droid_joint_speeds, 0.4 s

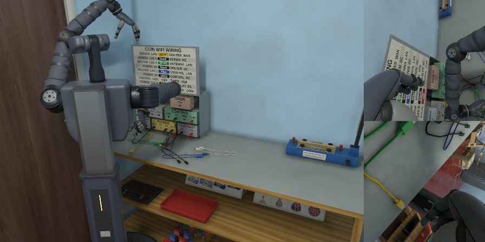R joints 83 23 -111 70 -46 93 -34, 440 -74 872, -42 73 -54, -66 -65 -37, 15, tips 15 26 124, 15 68 125, 7 43 74, -10 40 66, -22 39 60. L joints 143 -3 -85 42 -46 96 156, 423 -93 1450, 15 16 -97, -13 98 15, 96, tips 15 12 123, 21 -106 124, 4 -106 125, -13 -107 122, -28 -104 102. Torso joints 702. Base. Camera -1350 -373 1599, 94 -1 -35, -2 -100 -3

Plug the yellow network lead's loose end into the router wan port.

[0.02, -0.35, -0.21, -0.08, -0.18, 0.32, 0.17, 0.85, 0.000, 0.000, 0.000, 0.000, 0.000, 0.000, 0.000, 0.000, 0.000, 0.000, 0.000, 0.000, 0.000, 0.000, 0.000, 0.00, 0.00, 0.00, 0.00, 0.00, 0.00, 0.00, 0.00, 0.000, 0.000, 0.000, 0.000, 0.000, 0.000, 0.000, 0.000, 0.000, 0.000, 0.000, 0.000, 0.000, 0.000, 0.000, 0.000, 0.000, 0.000, 0.000]
